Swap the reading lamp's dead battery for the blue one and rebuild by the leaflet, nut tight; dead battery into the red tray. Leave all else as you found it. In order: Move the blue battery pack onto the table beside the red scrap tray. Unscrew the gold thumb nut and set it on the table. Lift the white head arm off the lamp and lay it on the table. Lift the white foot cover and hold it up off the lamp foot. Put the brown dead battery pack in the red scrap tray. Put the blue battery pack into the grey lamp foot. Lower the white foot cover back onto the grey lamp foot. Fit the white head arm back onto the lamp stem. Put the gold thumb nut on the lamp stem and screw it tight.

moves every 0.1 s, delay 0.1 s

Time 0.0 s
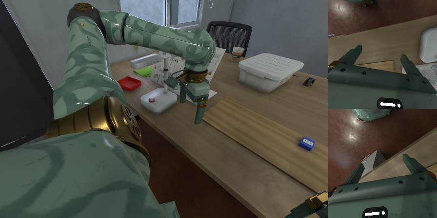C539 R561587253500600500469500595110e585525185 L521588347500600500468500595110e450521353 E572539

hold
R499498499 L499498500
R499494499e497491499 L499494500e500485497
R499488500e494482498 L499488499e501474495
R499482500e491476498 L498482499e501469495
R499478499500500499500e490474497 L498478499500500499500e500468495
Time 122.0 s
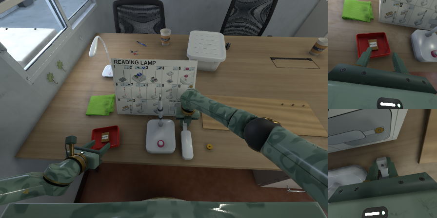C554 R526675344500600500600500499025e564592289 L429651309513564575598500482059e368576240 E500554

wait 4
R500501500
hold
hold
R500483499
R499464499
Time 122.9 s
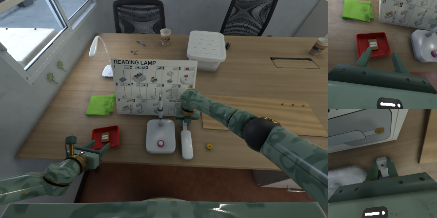C554 R526674344500600500600500499025e564592289 L429651309513564575598500482059e368576240 E500554

R497445499
R493435497
R490430496
R488431495
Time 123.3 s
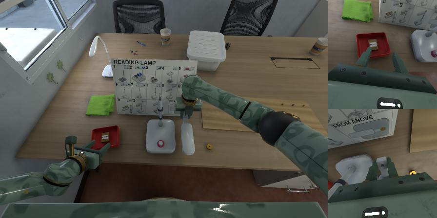C554 R524652343500600501600500499025e574587291 L429651309513564575598500482059e368576240 E500554

R487433494e506468517
R486435494
R485441493
R481447492499499500500
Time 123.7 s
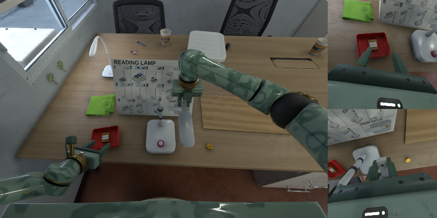C554 R519626341500600501600500499025e577576297 L429652309513564575598500482059e368576240 E500554

R472450488
R462451484
R456461481
R456474483
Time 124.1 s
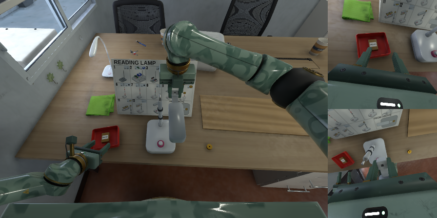C554 R506606336500600500600500500025e572563304 L429652309513564575598500482059e368576240 E500554

R468490491
R482501501
R493506505
R498505504
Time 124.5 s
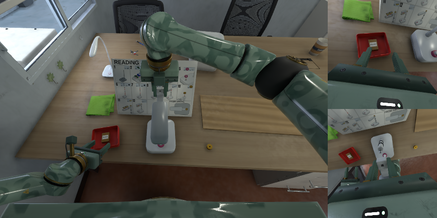C554 R495603334500600500600500500025e561558306 L429652309513564575598500482059e369576240 E500554

R500502502
hold
hold
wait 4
R500500501
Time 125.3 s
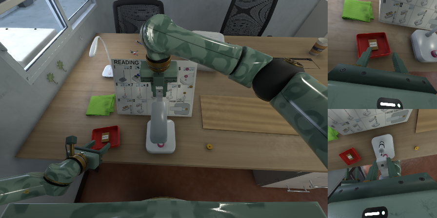C554 R495604335500600500600500500025e560559306 L429652309513564575598500482059e368576240 E500554

R500500503
R500500504
R501501505
R501501505
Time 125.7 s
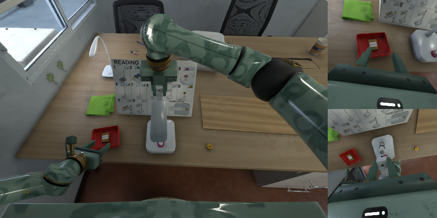C554 R495604336500600500600500500025e560559306 L429652309513564575598500482059e368576240 E500554

R500501505
R500501504
R500502503
R500502501
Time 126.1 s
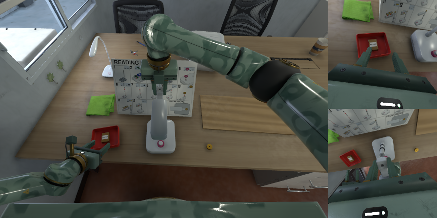C554 R495605338500600500600500500025e559559306 L429652309513564575598500482059e368576240 E500554

R500504500
R500505500
R500505500
R500504499
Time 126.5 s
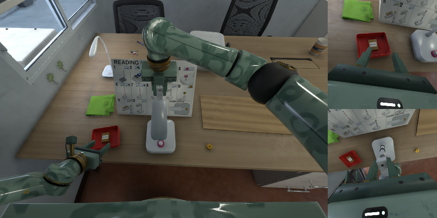C554 R495607339500600500600500500025e558561305 L429652309513564575598500482059e368576240 E500554

R500505499
R500505500
R500505500
R500505499
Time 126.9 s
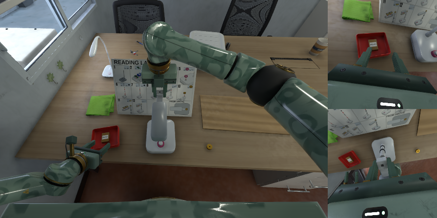C554 R495609339500600500600500500025e558562305 L429652309513564575598500482059e368576240 E500554

R501506499
R501505500
R500505500
R500504500
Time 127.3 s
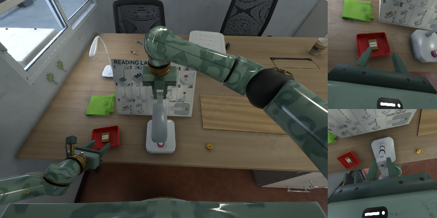C554 R495612339500600500600500500025e558564305 L429652309513564575598500482059e368576240 E500554

R500505500
R500505500
R500506500
R500505500
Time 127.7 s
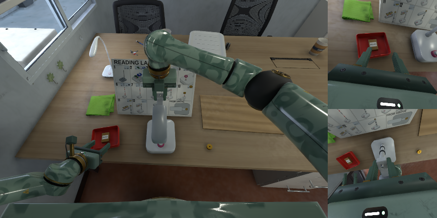C554 R495614339500600500600500500025e558565304 L429652309513564575598500482059e368576240 E500554

R500505500
R500504500
R500499500
hold
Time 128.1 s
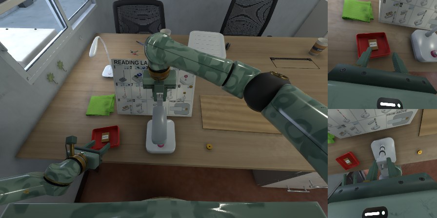C554 R495615339500600500600500500025e558566304 L429652309513564575598500482059e368576241 E500554

hold
hold
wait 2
R500500500500500500515
hold
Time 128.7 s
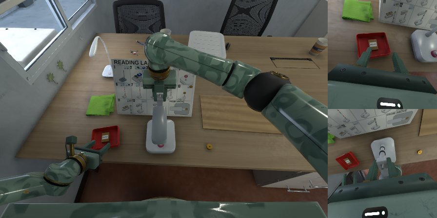C554 R495615339500600500600500500025e558566304 L429652309513564575598500482059e368576240 E500554

hold
hold
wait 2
R501483499
R505467497500501500509
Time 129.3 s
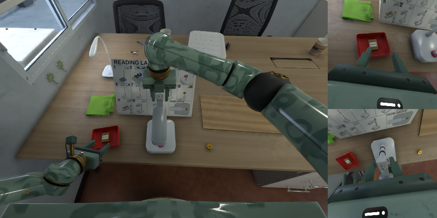C554 R495615339500600500600500500040e558566304 L429652309513564575598500482059e368576240 E500554

R521467489500509500500
R538481479500518500500
R546498475499524500500
R546512475499526500500
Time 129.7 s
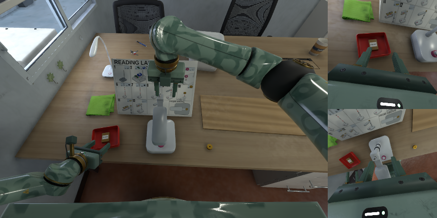C554 R503604335500600501599500487049e569559305 L429652309513564575598500482059e369576240 E500554

R547523475499528500500
R548529474499530500500
R548536474499531500500
R545540475499531499500
